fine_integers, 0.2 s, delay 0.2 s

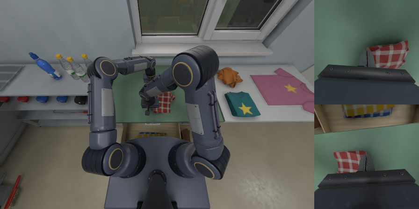R 378 35 817, 5 -7 -100, 0 100 -7, 2. L 582 35 818, -5 -8 -100, 0 -100 8, 2. Base. Head 0 60. Camera 40 1 1481, 50 0 -87, 0 -100 0
37845,3532,81692,39,30853,-1131,213,58225,3529,81779,30643,-19,-792,206,0,0,0,3,10504

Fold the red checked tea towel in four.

37825,5757,79512,26,30855,-1553,117,58219,5801,79559,30395,-29,-829,0,-18,0,0,3,10501
